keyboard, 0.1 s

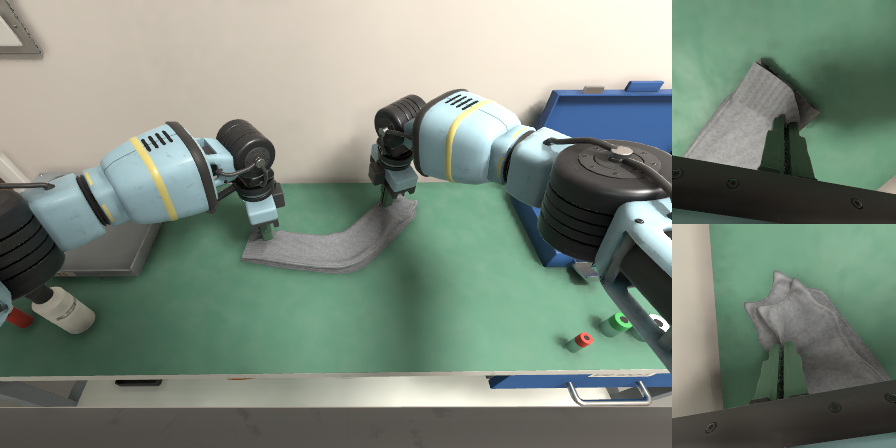R 112 518 499, 0 100 9, 34 8 -94, 3. L -142 521 408, -1 100 -1, -34 0 94, 3. Base. Head 0 50. Camera 1392, 0 77 64, 100 0 0

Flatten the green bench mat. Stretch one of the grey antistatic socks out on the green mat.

R> r2 z15 L> r2 z15
